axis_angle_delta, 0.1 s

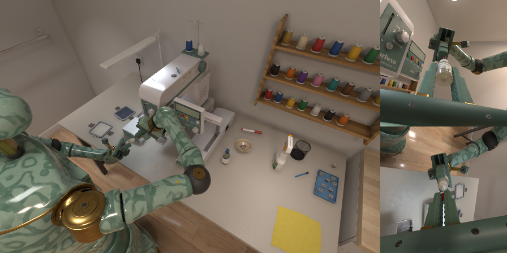R 408 -39 319, -30 65 -70, -30 63 71, 5. L 382 10 261, 30 -64 71, -91 -42 1, 24. Base. Camera 56 -559 1014, 56 37 -74, 54 -84 -1

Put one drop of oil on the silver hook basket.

right position: 0.4 -0.6 0.7; gripper: 0.0
left position: -0.1 0.1 -0.1; rotation: -0.26 -0.96 0.11 0.2; gripper: 2.1
base: 0.0 0.0 0.0
